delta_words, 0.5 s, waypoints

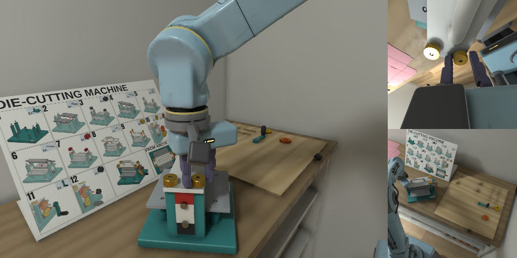R -12 192 318, 0 100 -1, 93 0 37, 30. Base. Camera 336, -1 32 95, 100 3 0

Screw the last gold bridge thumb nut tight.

R right 12 up 1 near 9 ccw 61 tipleft 1 B500500500
